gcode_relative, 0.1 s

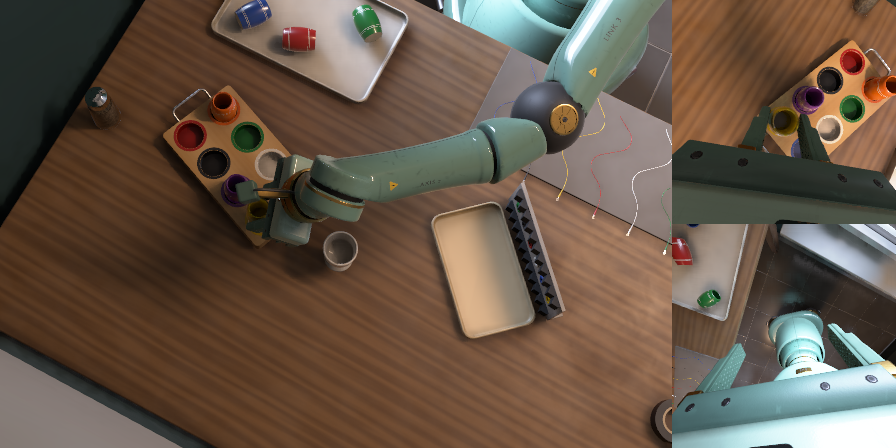R 412 17 230, 0 0 -100, 0 -100 0, 110. L 683 494 73, 47 -17 -87, -34 -94 1, 37. Camera 680 843 1324, -8 -24 -97, -99 16 4

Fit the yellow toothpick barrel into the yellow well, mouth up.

T2 G91 G1 X0.0 Y0.4 Z-0.6 A0.0 B0.0 C0.0 S26.8
